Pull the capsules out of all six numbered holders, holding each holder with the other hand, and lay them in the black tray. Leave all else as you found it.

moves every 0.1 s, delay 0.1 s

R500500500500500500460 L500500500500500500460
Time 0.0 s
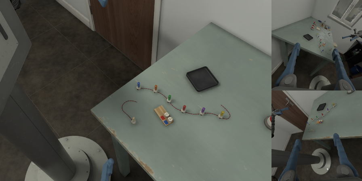C554 R496647292522552583578542453124e403615212 L485633456567530433437475426124e366645480

R505501504500501499460 L506501494501500500460
R513503510500503496460 L515503485503501501460
R523505519500504494460 L527506472504502501500
R531507526499505493460 L537508462505502501460
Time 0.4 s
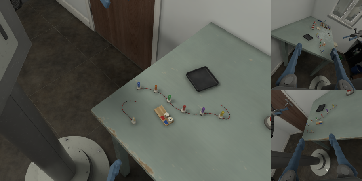C554 R499648294525551582578540452084e403616213 L487633453567532433437476426100e367645481

R537508530499505493460 L543510455505502501460
R539509532499505493460 L546510452505502501460
R540509532500506493460 L547510452505501501460
R539509532500506492486 L547511452505501501460e557498514
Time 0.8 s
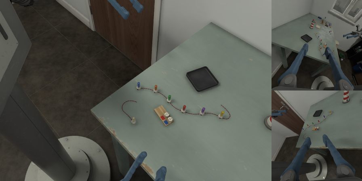C554 R513651305534549580578532447033e414628220 L504637436564537433435479427043e385644489

R539510531500506492500 L547511452505501501481
R539511531499506492500 L547512452505501501500
R540511532499506493500 L547512452505501501500
R540511532499506493500 L547512452505502501500e566505490
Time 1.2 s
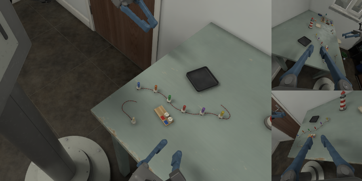C554 R524654314542547578578526443033e422635226 L517641421562541434434482427024e401643492

R539511531500506493500 L547513452505502501500
R539512531500506492500 L547513452505502501500
R539512531499506492500 L546514452505501501500
R539513531499506492500 L546514452505501501500
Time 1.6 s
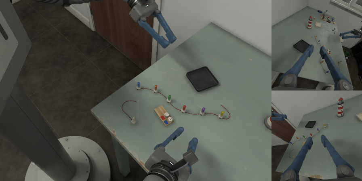C554 R539658327551543575576519437033e433643239 L535646403560546435432486428024e429646484

R538514531499506493500 L546515452505502501500
R538514530500506493500 L547515451505502501500
R538516530499506493500 L547516451505502501500
R538516530499506492500 L546517451505501501500
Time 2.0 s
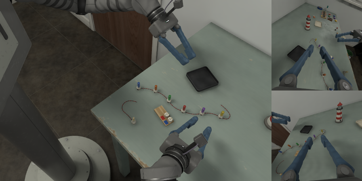C554 R551662336558539572574513434033e440647248 L548650389558550436431489429024e443648474

R538518530499506492500 L546519452505501501500e545501449
R537520530499506493500 L545522453505501501500
R534521527500506493500 L542524455505502501500
R531522524499506493500 L538525459505502501500
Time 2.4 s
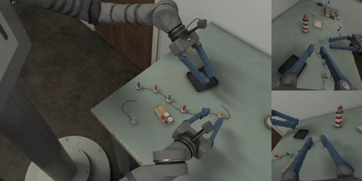C554 R564668346565535568570506429033e447651261 L564657372556555438430492429024e459648458

R524521519500506493500 L530524467504501501500
R517519513499505494500 L522523477504501500500
R510515507 L512517487
L506510494
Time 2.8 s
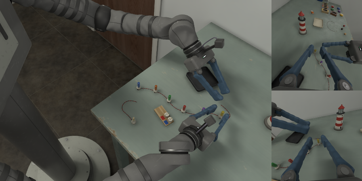C554 R572674353571530564567501425033e450654273 L574665362554558439428494431024e468645444

hold
hold
hold
hold
R504506503 L502505496500499501500
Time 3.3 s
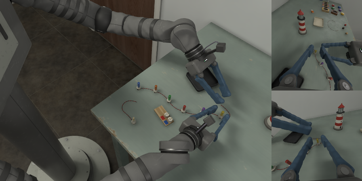C554 R572676353572529563566500425033e450654275 L574667361554559440428495431024e469645442

R508512507500499500500 L505511493
R513520511500498500500 L507520489500498500500
R515524513500497500500 L509525488500498500500
R513523511 L508527489500498500500
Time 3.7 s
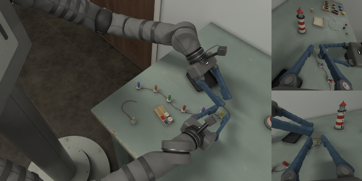C554 R575679355571529564567500425033e453653278 L576669359554559440429495430024e469646440

R510517508500498500500 L507525490500498500500
R505510504 L505521494500498500500
R502504502 L502516496500498500500
L502510499
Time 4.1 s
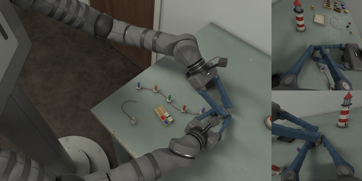C554 R578685358569529566569500427033e456652285 L578678355556559441430495429024e469648434

hold
hold
hold
R500500500500500500479 L500499500500500500483
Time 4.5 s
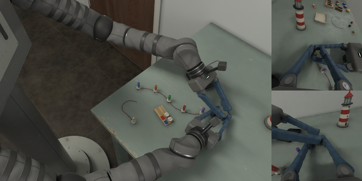C554 R578686358569529566569500427033e456652285 L579681355556559442431495428024e469648433

hold
hold
hold
hold
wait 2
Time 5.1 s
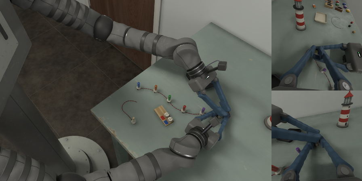C554 R578686358569529566569500427016e456652285 L579681355556559442431494428008e469648433

L500500500500500500497
R500500500500500500495
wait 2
L500498500
L500496500
L500494500
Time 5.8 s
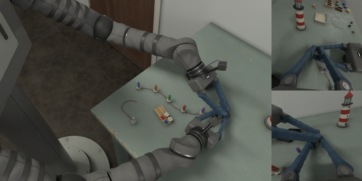C554 R578686358569529566569500427016e456652285 L579681355556559442431494428008e469648433

L500491500
L500486500
L500482500
L500485500
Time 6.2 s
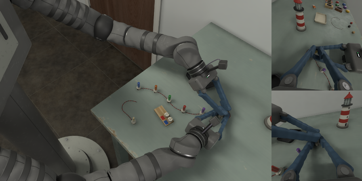C554 R578685358570529566569500427016e456652285 L579678355556559442431495428008e469648433

hold
hold
hold
R500499500500500500516 L497492504505500505500
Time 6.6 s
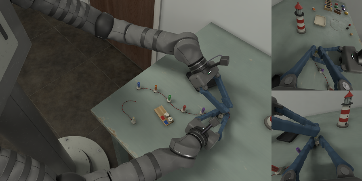C554 R578686358569529566569500427016e456652285 L579675355556559442431495428008e470646434

L495484510511500510500
L494477523515500513500e528457518
R500499500 L494479535517500515500
L496487546517500515500
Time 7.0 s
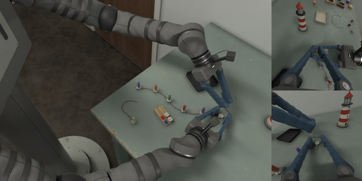C554 R578686358569529566569500427032e456652285 L577670359550571450432496427008e475640437

L498495550517501516500
L500506551517501516500
R499499499 L502513551517500516500
R494492498 L502521547517500516500e518464490
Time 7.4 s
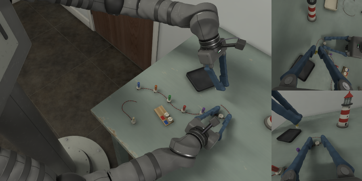C554 R578685358569529566569500427032e457652285 L577668376536587465432499427008e482625442

R487484496 L503526544517500515500
R474478495e482508469 L503530537517500515500
R462478496 L503532529517500515500
R455483498 L502528518514500513500
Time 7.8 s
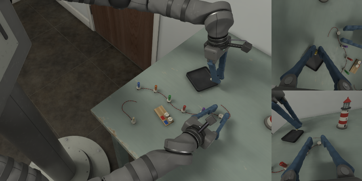C554 R573680357570530566569500427032e454653279 L578678390520597483432501427008e488614437

R456487499 L500521510512500509500
R464492501 L498512505508500505500
R473495501
R485498500
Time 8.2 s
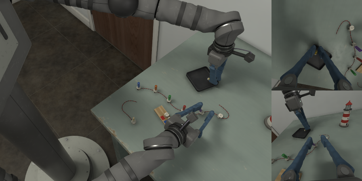C554 R559676357570530565568500427032e443659271 L578684394509599495431502427008e491607416

R493499500
hold
L500501500
hold
hold
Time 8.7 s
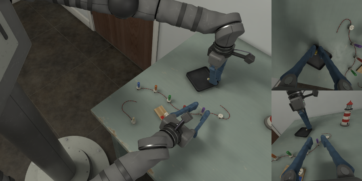C554 R556676357569529566569500427032e440660270 L578685394509600496431503427008e491607414

L500500500500500500516
hold
hold
hold
hold
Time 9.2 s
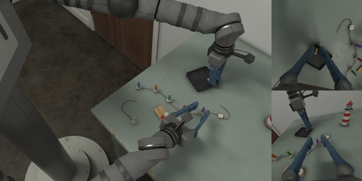C554 R556676357569529566569500427032e440660270 L578685394509600496431503427024e491607414

hold
L502498499498500498500
L500493497495500496500
L499488497492500493500
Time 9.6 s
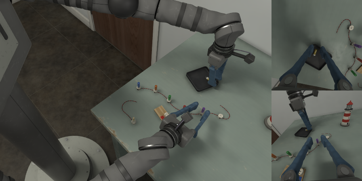C554 R556676357569529566569500427032e440660270 L578684394510599495431503427024e491607415

L495483495489500491500
L489477488486500488500
L483473481484500487500
L477472476483500486500
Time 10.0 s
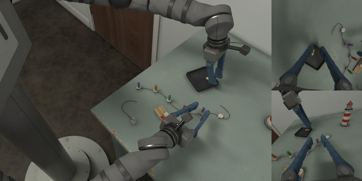C554 R556676357569529566569500427032e440660270 L576678391521596483432502427024e488613436

L474474473483500486500
L473479470482500485500
L473482468482500485500
L473485466482500485500
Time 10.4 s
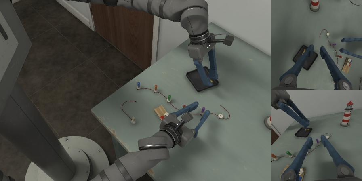C554 R556676357569529566569500427032e440660270 L568670382537586465432500427024e479623453

L475488465482500486500e467540513
L478492466483500486500
L483496468484501486500
L491500475486500488500
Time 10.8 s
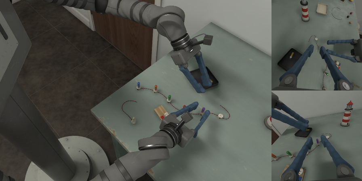C554 R556676357569529566569500427032e440660270 L559666371550571450432496427024e468636460

L497502482489500491500
hold
hold
hold
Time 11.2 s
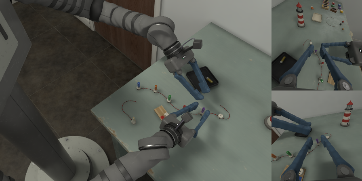C554 R556676357569529566569500427032e440660270 L558666365556559442431495427024e461645458

L500501500
hold
R500501500
R502505503 L502505497
R506511506 L504511494
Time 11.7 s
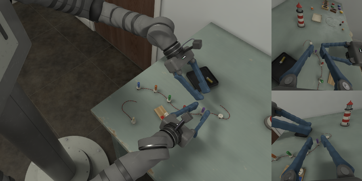C554 R557676357569529566569500427032e440660270 L558666365556559442431495427024e461645458

R511519511 L507519490
R514526513 L509525487
R513525512 L509527487
R510519509 L508527489
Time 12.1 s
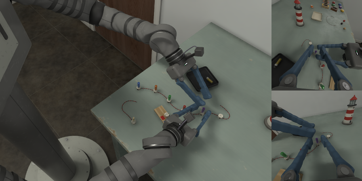C554 R560682360569529566569500428032e443660274 L560673362556559442431494428024e462647455

R506511504 L505523493
L503518496
L501511498
hold
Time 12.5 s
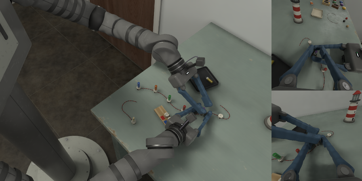C554 R562686362569529566569500427032e445659277 L562680359556559442431494428024e461649450

hold
L500500500
hold
hold
R500500500500500500479 L500500500500500500483
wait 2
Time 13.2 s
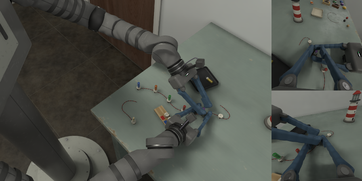C554 R562686362569529566569500427032e445659277 L562681359556559442431495427024e461650450

hold
R500500500
hold
L500500500500500500497
hold
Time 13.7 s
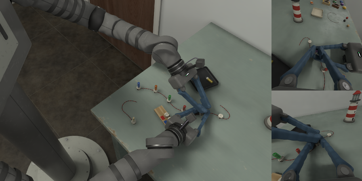C554 R562686362569529566569500427016e445659277 L562681359556559442431495428008e461650450

hold
L500498500
L500496500
L500494500
L500491500
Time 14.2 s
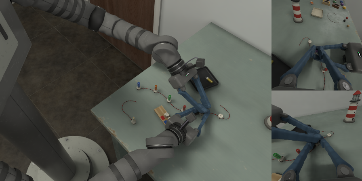C554 R562686362569529566569500427016e445659277 L562681359556559442431495428008e461650450

L500486500
L500481500
L500483500
L500493501500500500500
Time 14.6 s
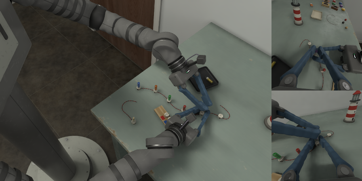C554 R562686362569529566569500427016e445659276 L562676359556559442431495428008e462649451

hold
L500501500
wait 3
R500499500500500500516 L498493504505500505500
L497485509511500510500
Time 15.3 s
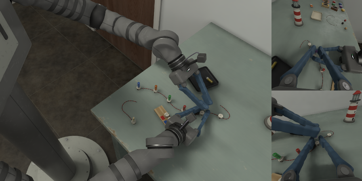C554 R562686362569529566569500427016e445659277 L562675359557559442431495428008e463648451

R500499500 L499477520515500513500
L502478530517501515500
L507485539517501516500
L512494543517500516500
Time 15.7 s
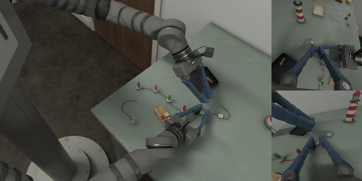C554 R562686362569529566569500427027e445659277 L562669364549573451432497427008e471637453

L515505543517500516500
R499499500 L517513542517500515500
R493491498500501500500 L517521539517500515500
R485483496500503500500 L516527535517500515500
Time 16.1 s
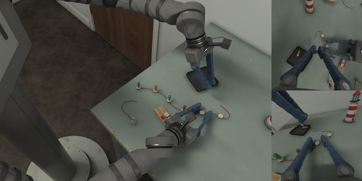C554 R562686362569529566569500427032e445659277 L567670379534588467432499427008e480623452

R472478495500504500500 L513530529517500515500
R462478495500504500500 L510531522517500515500
R456482495500504500500 L505527514515500512500
R456487496500504499500 L502521508512500509500
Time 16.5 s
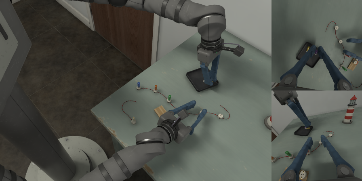C554 R554680361572530563566500425032e436665276 L572679389517597485432501427008e487614439

R464492498500504499500 L500512504507500505500
R473495499
R485498500501502500500 L500502500
L500501500501500500500
